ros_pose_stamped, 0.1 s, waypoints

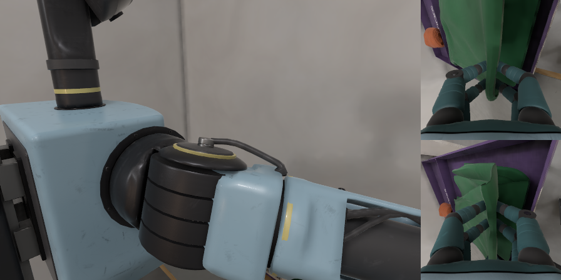R 493 -235 75, 62 -2 -79, -79 4 -62, 3, tips 19 -11 129, 19 8 128, -19 10 129, -19 -8 128. L 500 -66 75, 62 -3 -79, -79 4 -62, 3, tips 18 11 129, 19 -8 128, -19 -9 129, -19 10 129. Base. Camera -57 -397 574, 66 70 -27, 72 -69 -3
right_pose: {position: {x: 0.4933, y: -0.2354, z: 0.0747}, orientation: {x: -0.653, y: 0.684, z: -0.234, w: 0.228}}
right_gripper: {position: 0.0030}
right_thumb: {thumb_x: 0.0189, thumb_y: -0.0110, thumb_z: 0.1287}
right_index: {index_x: 0.0186, index_y: 0.0082, index_z: 0.1282}
right_middle: {middle_x: -0.0186, middle_y: 0.0101, middle_z: 0.1291}
right_ring: {ring_x: -0.0186, ring_y: -0.0078, ring_z: 0.1283}
left_pose: {position: {x: 0.5002, y: -0.0656, z: 0.0745}, orientation: {x: -0.652, y: 0.684, z: -0.237, w: 0.225}}
left_gripper: {position: 0.0030}
left_thumb: {thumb_x: 0.0185, thumb_y: 0.0111, thumb_z: 0.1287}
left_index: {index_x: 0.0186, index_y: -0.0081, index_z: 0.1284}
left_middle: {middle_x: -0.0186, middle_y: -0.0094, middle_z: 0.1287}
left_ring: {ring_x: -0.0186, ring_y: 0.0098, ring_z: 0.1290}
base: {forward: 0.0000, left: 0.0000, turn_left: 0.000}

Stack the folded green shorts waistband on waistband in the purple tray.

right_pose: {position: {x: 0.4931, y: -0.2353, z: 0.0749}, orientation: {x: -0.653, y: 0.683, z: -0.236, w: 0.228}}
right_gripper: {position: 0.0000}
right_thumb: {thumb_x: 0.0188, thumb_y: -0.0066, thumb_z: 0.1272}
right_index: {index_x: 0.0186, index_y: 0.0028, index_z: 0.1253}
right_middle: {middle_x: -0.0186, middle_y: 0.0025, middle_z: 0.1252}
right_ring: {ring_x: -0.0186, ring_y: -0.0021, ring_z: 0.1253}
left_pose: {position: {x: 0.5001, y: -0.0654, z: 0.0751}, orientation: {x: -0.653, y: 0.683, z: -0.237, w: 0.225}}
left_gripper: {position: 0.0000}
left_thumb: {thumb_x: 0.0182, thumb_y: 0.0070, thumb_z: 0.1273}
left_index: {index_x: 0.0186, index_y: -0.0023, index_z: 0.1253}
left_middle: {middle_x: -0.0186, middle_y: -0.0026, middle_z: 0.1257}
left_ring: {ring_x: -0.0186, ring_y: 0.0023, ring_z: 0.1251}
base: {forward: -0.0001, left: -0.0009, turn_left: 0.000}
